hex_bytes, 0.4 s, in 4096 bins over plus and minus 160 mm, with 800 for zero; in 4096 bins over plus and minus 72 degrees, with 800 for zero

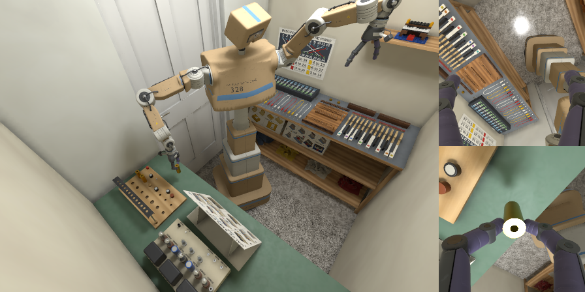R -354 1078 810, 0 100 0, 13 0 99, 19, tips 0 -16 145, 0 20 146. L 616 505 938, 0 100 0, -95 0 -30, 126, tips 0 75 146, 0 -74 147. Base. Camera 1227, -5 74 67, 100 7 0

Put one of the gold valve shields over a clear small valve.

7FD80251D8048077FEF79800800800800800800800800800800800800000800800800800800800800800800
